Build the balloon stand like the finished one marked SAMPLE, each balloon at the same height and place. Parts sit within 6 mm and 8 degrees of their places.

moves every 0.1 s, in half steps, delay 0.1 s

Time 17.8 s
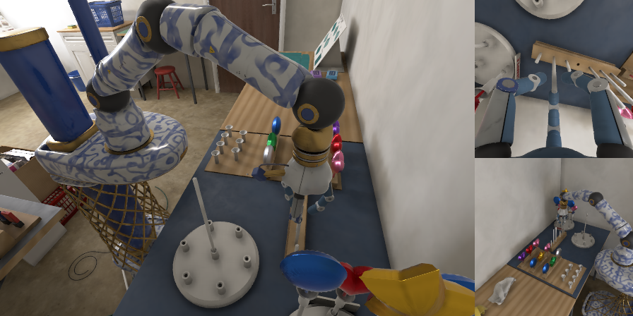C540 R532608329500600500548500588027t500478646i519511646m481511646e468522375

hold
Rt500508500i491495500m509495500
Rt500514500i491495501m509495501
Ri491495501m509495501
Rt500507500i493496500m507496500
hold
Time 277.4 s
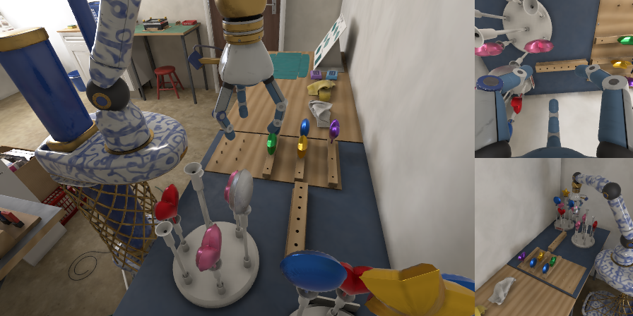C540 R507563349500600501576499565073t500455647i539522647m461522647e449496405

R523546595
R523546593500496500500
R523548593
R523548595500498500500
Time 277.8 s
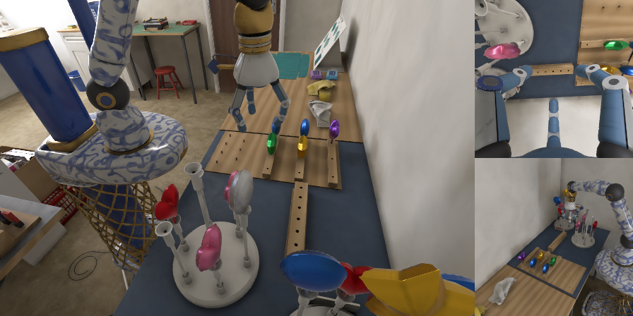C540 R511572367500600501575499567073t500455647i539522647m461522647e446494414

R523546595502496500500
R523544595e505508538
R523546595500496500500e509512541
R523546595e511514541
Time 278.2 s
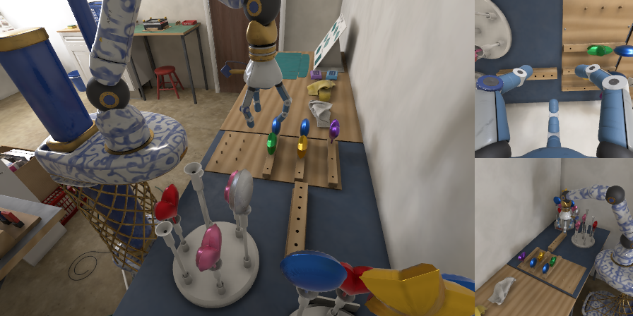C540 R517583390500600501573499568073t500455647i539522647m461522647e446494421

R523546595500498500500e513514538
R525546595502498500500e517518540
R525544595502496500500
R525544595
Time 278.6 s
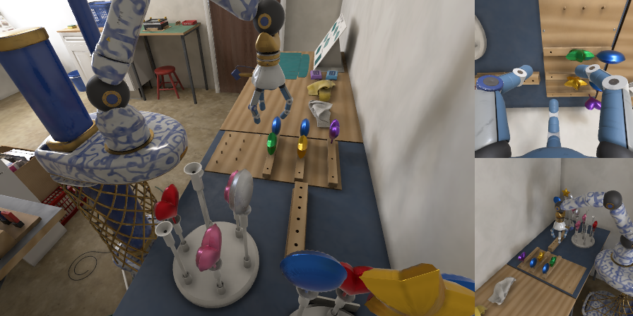C540 R522593410500600500572500570073t500455647i539522647m461522647e449498430

R525544595500498500500
R523544595500498500500
R523544595500496498500e519536547
R525544595
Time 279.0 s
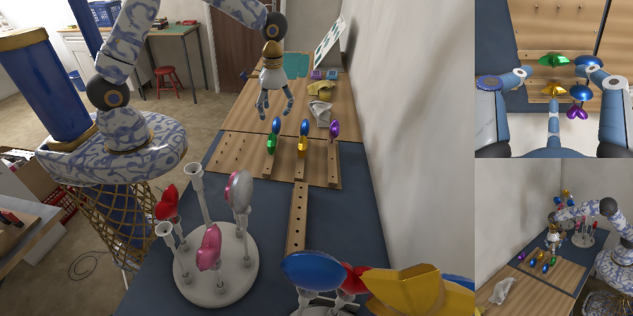C540 R527602430499600500570501571073t500455647i539522647m461522647e453504438

R523542595502498500500
R519536580
R515528560
R508514533
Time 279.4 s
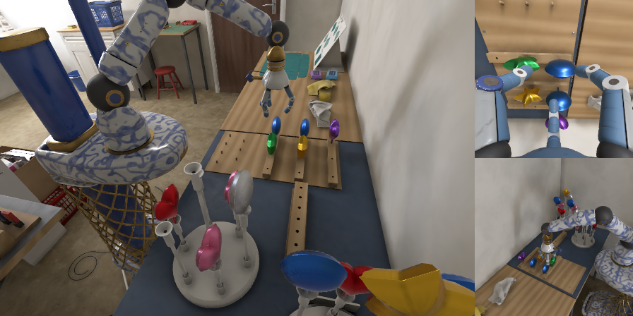C540 R531611448499600500569501572073t500455647i539522647m461522647e458512447

hold
hold
hold
R500500500
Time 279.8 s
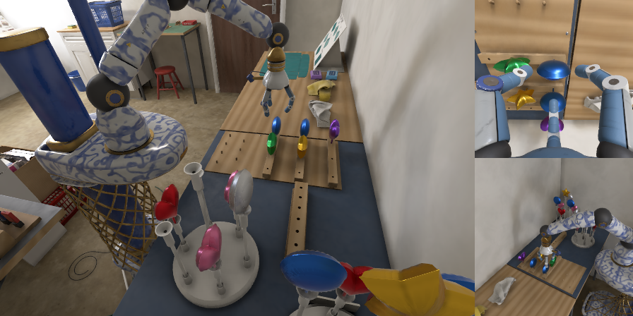C540 R532612451500600500569500572073t500455647i539522647m461522647e458514449

hold
R500508500t500505500i495498500m505498500
R502526500
R502540500t500505500i495498500m505498500
R502544498t500506500i495497500m505497500
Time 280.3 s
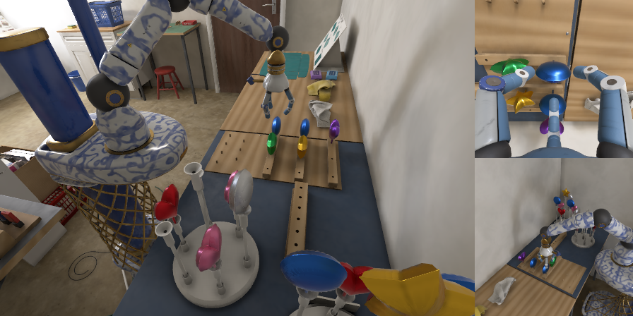C540 R532616451500600500569500572065t500459647i535521647m465521647e459515449

R500544498t500506500i495497500m505497500e512522512
R502544498t500506500i495497500m505497500
R502544500t500506500i495497500m505497500
R502542500t500506500i495497500m505497500
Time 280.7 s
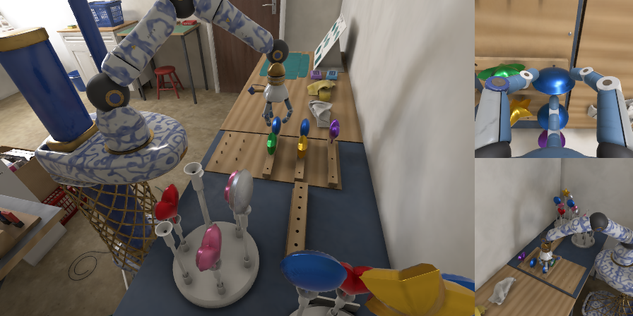C540 R532624451500600500569500572054t500465647i531518647m470518647e462519451

R500530500t500506500i495497500m505497500
R500514500t500506500i495497500m505497500
Rt500506500i495497500m501499500
Rt500502499i497498499m503498499
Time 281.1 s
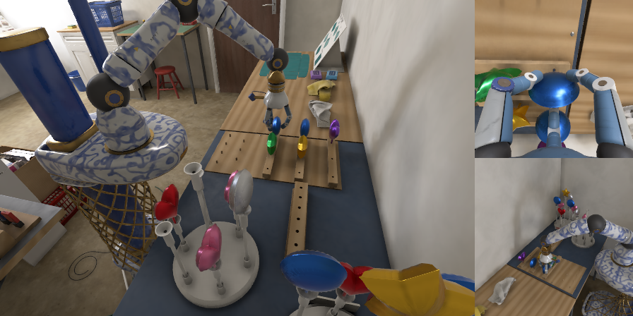C540 R533630451500600500569500572042t500473647i525514647m474515647e464522452

Rt500505498i494497497m508495497
Rt500507497i491495496m513492495
Rt500507497i491497496
Ri492498497
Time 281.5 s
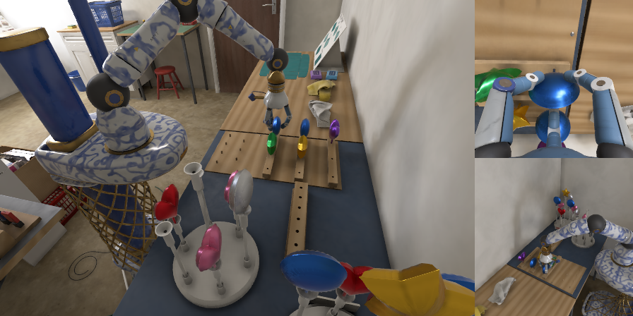C540 R532630451500600500569500572037t500475646i523512646m475515647e464522452

Rm510493496
Ri493500498
hold
hold
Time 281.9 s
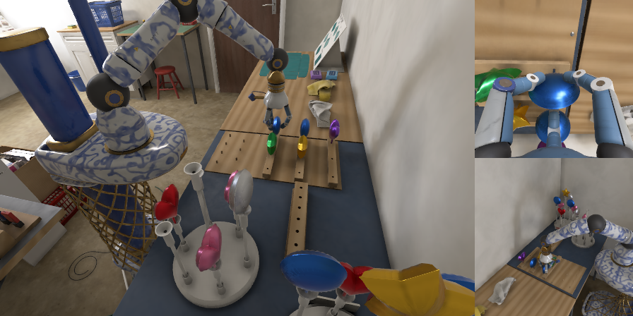C540 R532630451500600500569500572035t500476646i521512645m476514646e464522452

R498482500t500503499i496500499m508494497
R498464498t500502500i497501500m506495498
R497448496t500501500i498501500m505496498
R497436494i499502500
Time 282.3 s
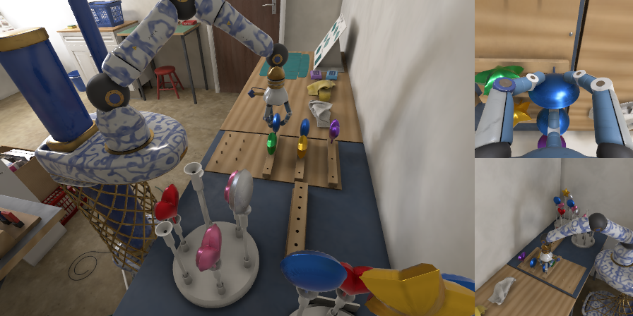C540 R532626451500600500569500572036t500476646i521512646m475514646e463520451

R487418482t500501499m505497498
R476406466i499502500m504497498e458446479
R464408448i499502500
R456418437
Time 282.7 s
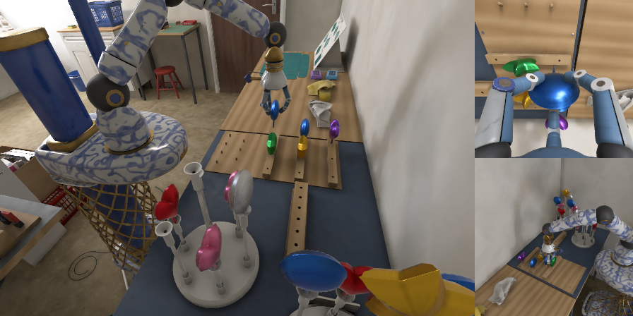C540 R529608446500600501569499572037t500475646i522513646m475514646e457511447

R450430426t499500500m504497499
R447438418498502502500i500501500
R447444412
R447448410e451458454
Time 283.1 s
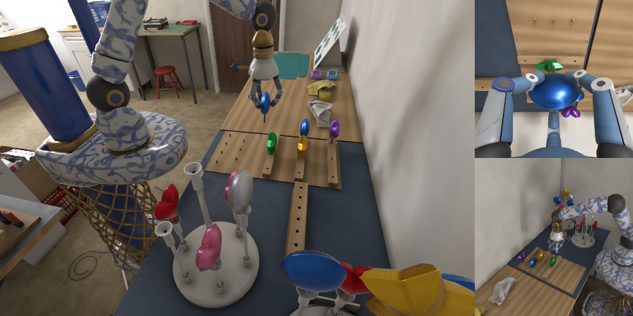C540 R519594430500600501570499572038t500475646i522513646m474515646e446499438

R449450408e451464454
R449454408498502502500e453468452
R448456406e454472447
R450458401e454476447
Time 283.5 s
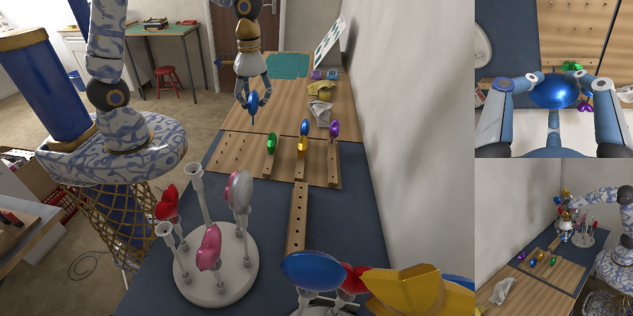C540 R508583411500600500570500571038t500475646i523513646m474515647e435490427

R450460401498502500500e457480451
R450460403
R448462404498502502500
R445466400
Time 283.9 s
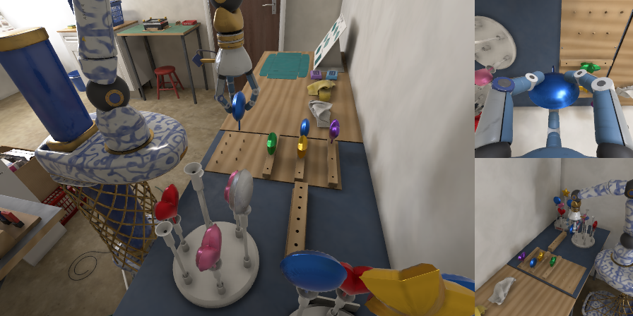C540 R499576394500600500571499571038t500475646i523513646m474515647e425486416

R447468400
R446470402
R446474402498502500500
R445478400
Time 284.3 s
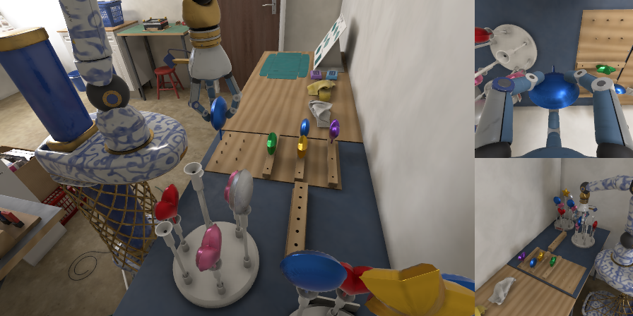C540 R488569373500600501571500570038t500475646i523513646m474515647e418484408

R445480400
R446482402498502502500
R447484400
R451484399e562512503
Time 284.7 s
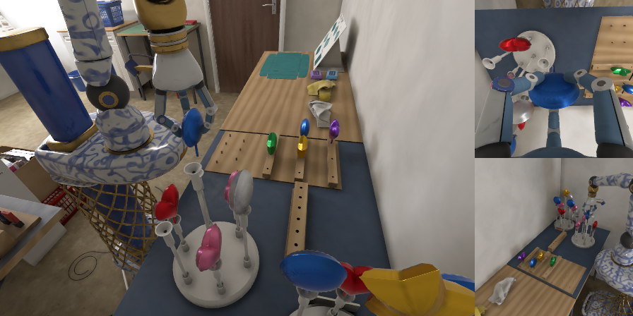C540 R475564350499600501572500569038t500475646i523513646m474515647e418484406

R455488396e574518491
R461492395e578524472
R470506392498502500500e583534452
R485520395
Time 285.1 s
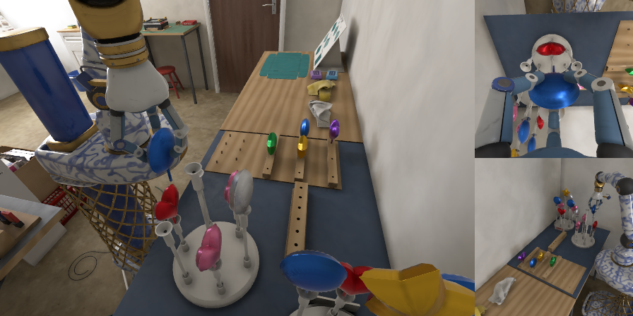C540 R466562328499600501573500569038t500475646i523513646m474515647e433488403

R494530410
R498530431
R499520462
hold
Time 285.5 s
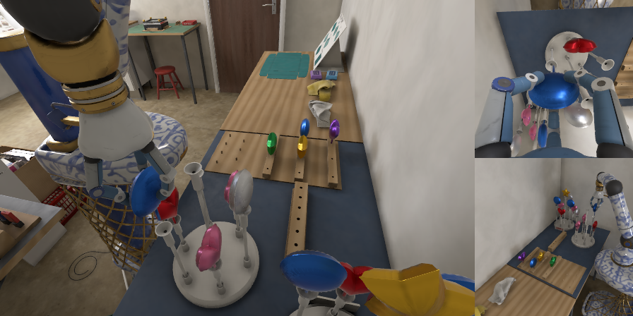C540 R464568311499600501573500568038t500475646i523513646m474515647e446496390

hold
R500498502498500500500
R500502502m504498499
R498510502499500494500
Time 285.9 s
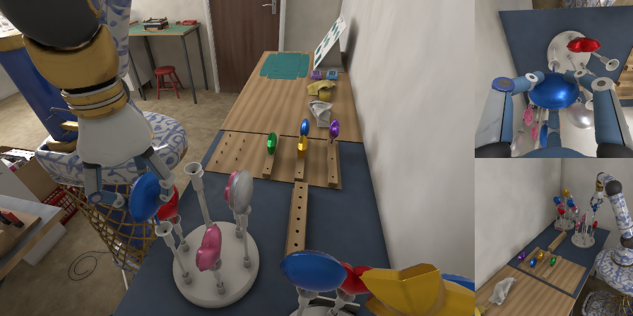C540 R464568310499600500573501568038t500475646i523513646m474515647e446497389

R497520505498502488500t500499500i500501500m503498499
R496522503498502490500m503498499
R500520502
R502518500i500501500
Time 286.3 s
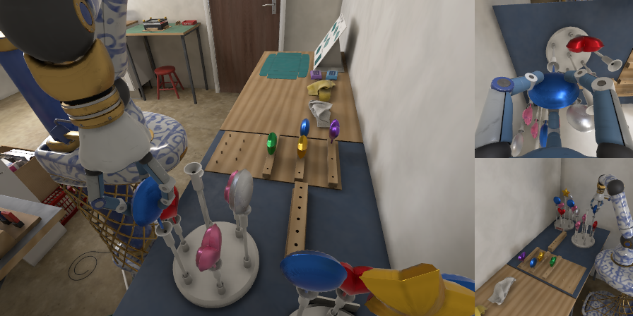C540 R464572311504600499574497568039t500474646i523513646m474515647e444495390

R500518500m502499499
R500520500
R500520500
R500514500
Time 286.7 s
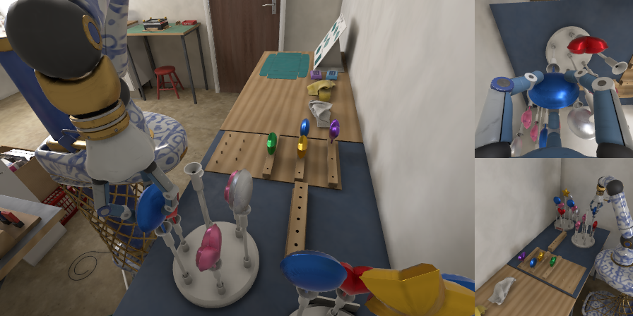C540 R464576311504600499574497568040t500473646i524513646m474515646e445496390

hold
hold
Ri500501500
hold
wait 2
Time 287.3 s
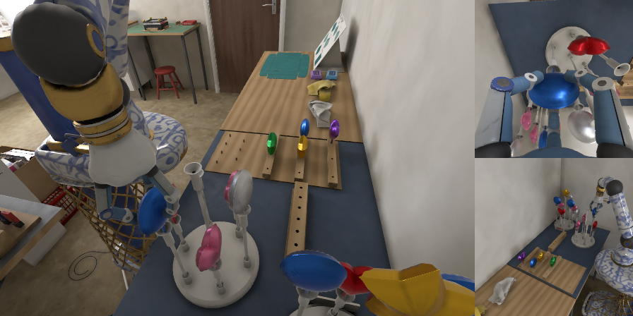C540 R464578311504600499574497568040t500473646i524513646m474515646e445496389

hold
Rm501499500
Rm499500500
Rt500499500i501501500m499501500
Rt500498500m499501500
hold
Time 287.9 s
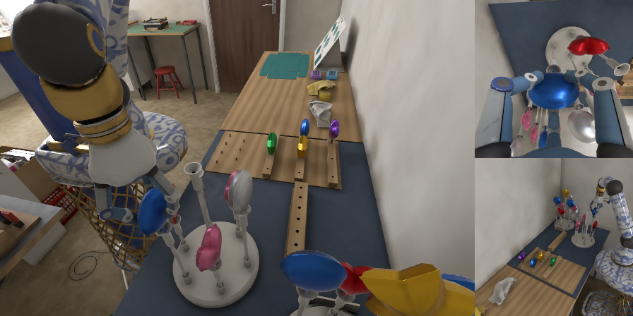C540 R464578311504600499574498568041t500473646i524514646m473516647e445496389

Ri501500500
hold
hold
Rt500497500i503502500m497501500
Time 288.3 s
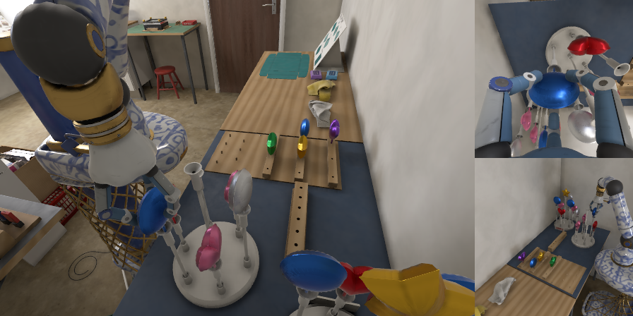C540 R464578311504600499574498568044t500471646i525514646m473516647e445496389

Rt500490500i508505500m492504500
Rt500486501i512507501m489506500
Rm492505500
Rt500493500i506504500
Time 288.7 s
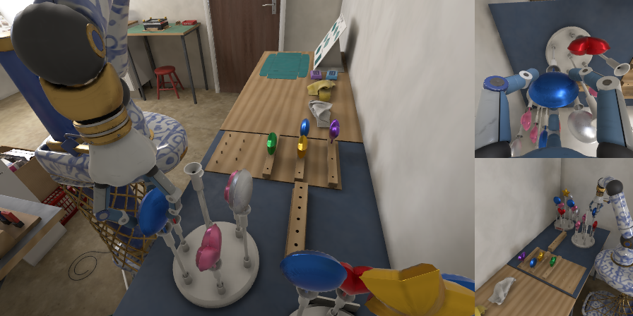C540 R464578311504600499574498568059t500463646i532518646m466519647e445496389

hold
hold
hold
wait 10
R500478500t500499500i501501500m499501500e501498506
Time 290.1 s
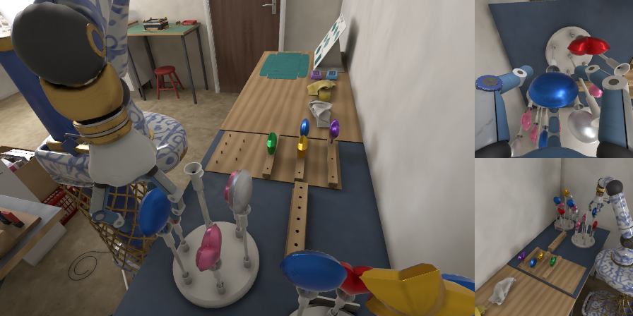C540 R464578311504600499574498568071t500456646i538522647m462522647e445496389

R500456500e496494509
R500446502e491492508
R500446502m499500500e487492506
R508442511e486490513
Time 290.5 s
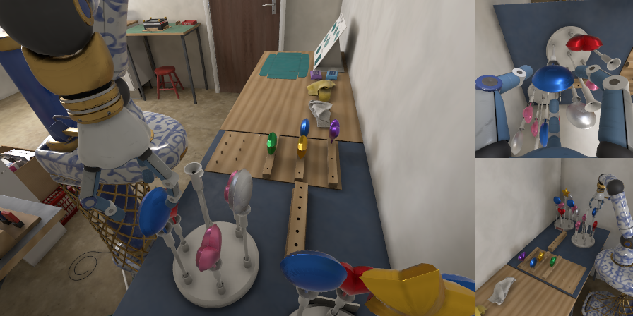C540 R464569311504600499574498568073t500455646i538522647m462523647e445495390

R517440525e486488521
R536448552e482484536
R554464572e478482547
R562486584e481484550
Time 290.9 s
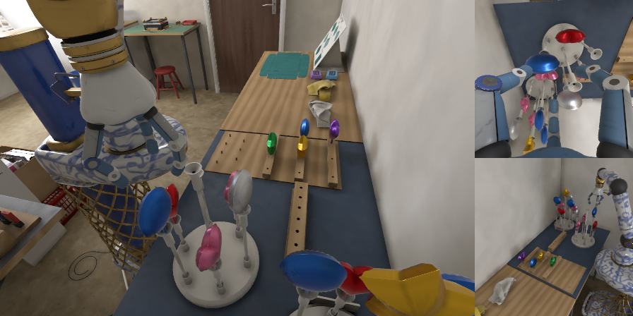C540 R469558318504600498574498568073t500455646i539522647m461522647e441492395

R564508586502498502500
R564524586
R564534586
R562538584
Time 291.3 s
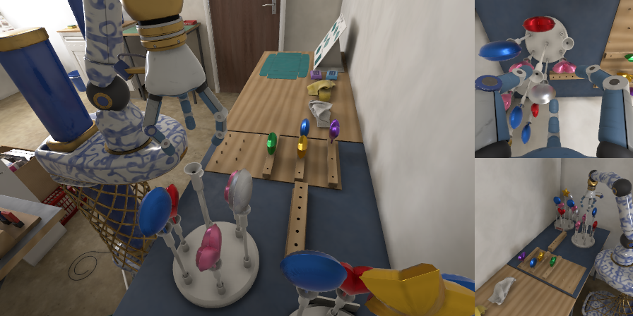C540 R483560337504600499573498568073t500455646i539523647m461522647e437490405

R560538585500498500500e504502534
R560538585
R560536587502498502500
R562536584
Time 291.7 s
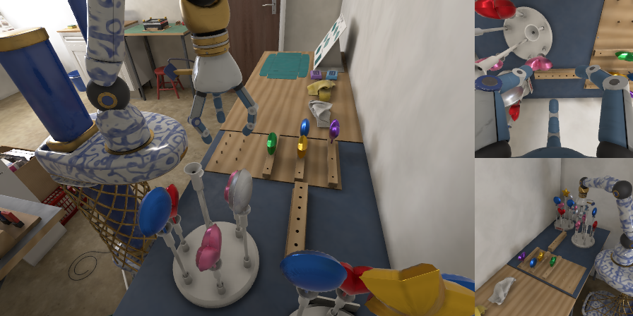C540 R496568355503600498573499569073t500455646i539523647m461522647e437490412

R562538584
R560538585502498500500
R558538585e531518537
R558540585500498500500e534522541
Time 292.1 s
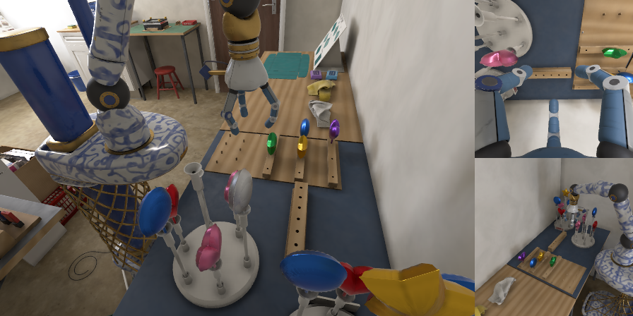C540 R508576372502600499572499570073t500455646i539523647m461522647e442492418

R560542585500498500500e536526540
R560542583
R560542583502498500500
R558542583
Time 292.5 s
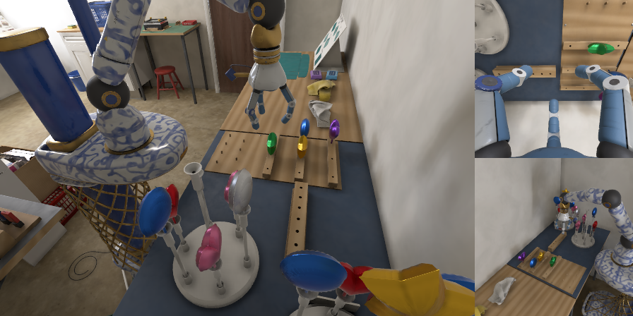C540 R521585390501600499571500570073t500455646i539523647m461522647e450498427

R558542583502498500500
R560542583e539544538
R560542583500498500500
R560542583500498500500
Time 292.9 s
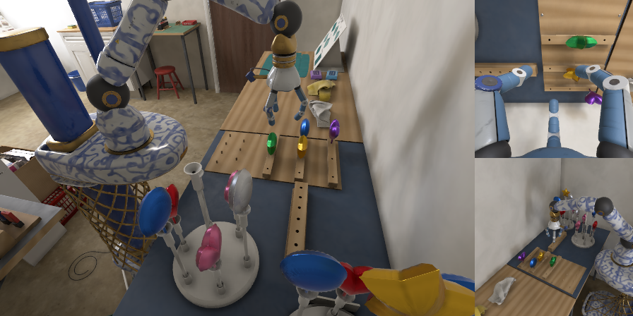C540 R533594408501600499570500571073t500455646i539523647m461522647e458506434

R560542583
R562540582
R562538584502498500500
R562538582e540570519
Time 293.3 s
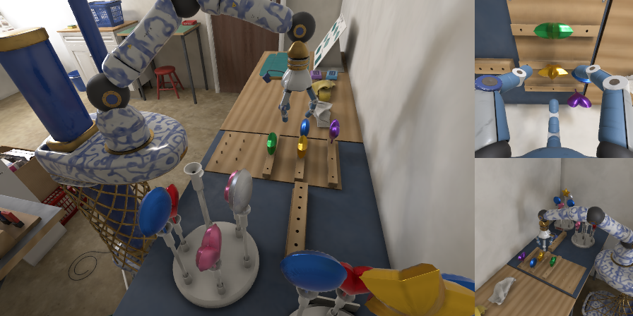C540 R546603426500600499570501572073t500455646i539523647m461522647e467517440

R561538578e541576515
R551534568
R540526552
R523514526
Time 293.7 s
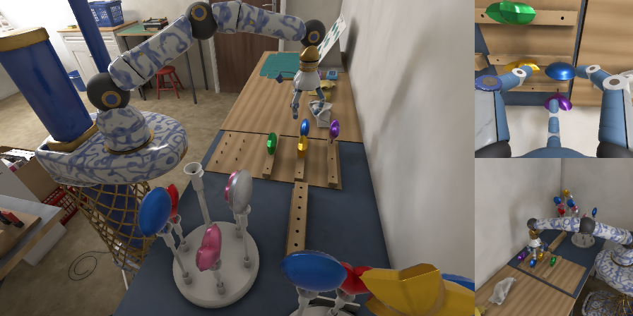C540 R556610440499600500569501572073t500455646i539523647m461522647e476533443

hold
hold
R500498500
hold
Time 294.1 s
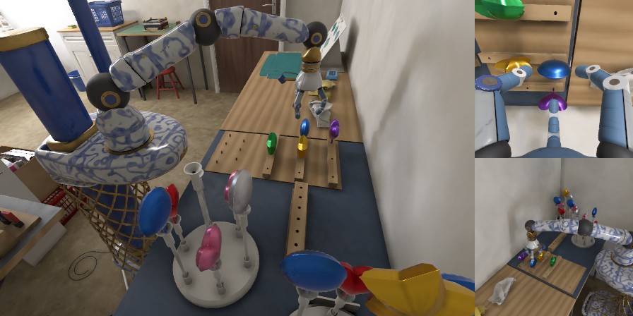C540 R559612444500600500569500572073t500455646i539523647m461522647e478537442

R500502500t500503500i498498500m503499500
R500516498t500505500i496497500m504498500
R502532500m504498500
R502542500t500505500i496498500m504497500
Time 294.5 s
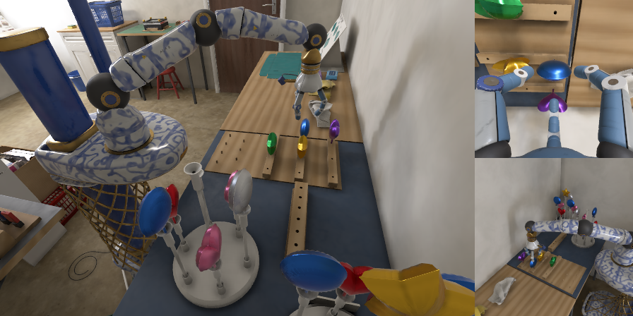C540 R559615444500600500569500572068t500458646i536521647m464521647e478537443

R502544500t500504500i496498500m504497500
R500544500t500505500i496498500m504497500
R500544500t500504500i496498500m505497500
R500542500t500504500i496498500m505498500
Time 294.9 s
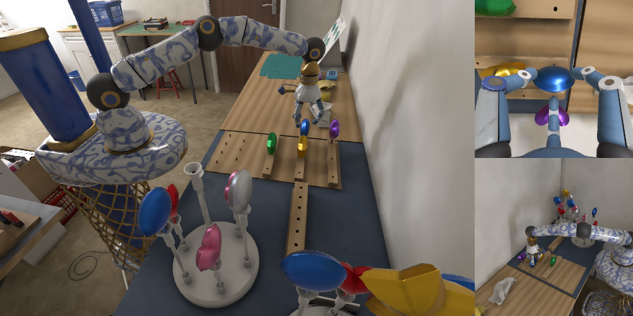C540 R559624444500600500569500572058t500464646i532519647m468518647e480541443

R500538500t500504500i496498500m505498500
R502522500t500504500i496497500m505498500
R500508500t500504500i496497500m505497500
Rt500504500i496497500m504497500
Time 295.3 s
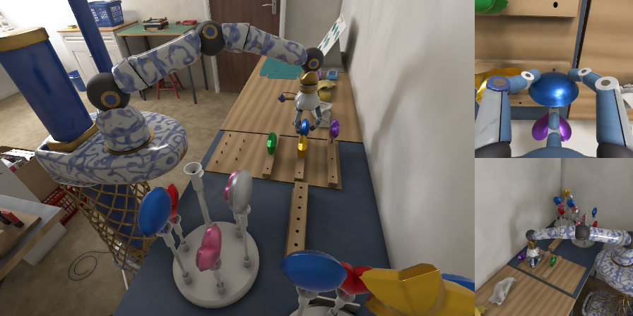C540 R559630444500600500569500572047t500468646i528516647m474516647e481545443

Rt500504500i496498500m502499500
Rt500501500i498500500m502499499
Rt500503499i495498498m507496497
Rt500506497i491496496m511493495
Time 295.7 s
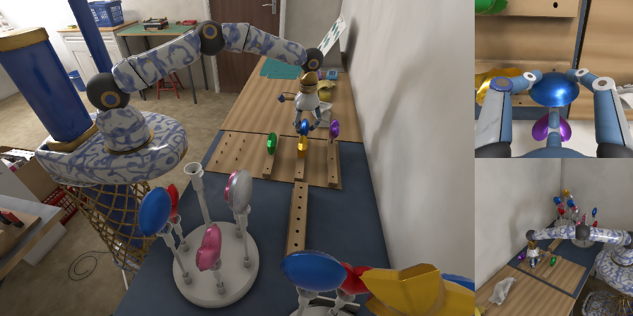C540 R559631444500600500569500572043t500471647i525514647m475515647e481545443

Rm511493496
Rt500506498
hold
Ri493498498
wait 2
R500482500t500503499i495499499m507496497
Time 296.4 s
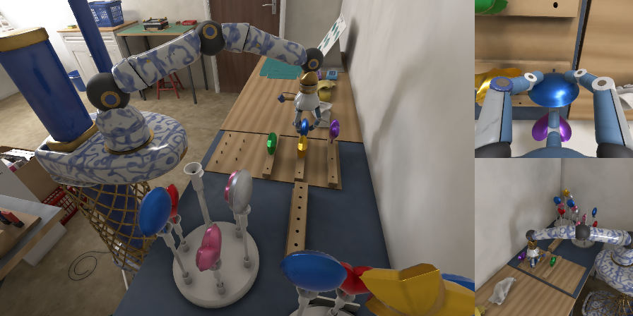C540 R559631444500600500569500572037t500473645i523512645m477513646e481545443

R500464500t500502500i496500500m506497498
R498448498t500501500i497501500m505498499e492480503
R497438496i498501500m504498499
R492420489t500501500
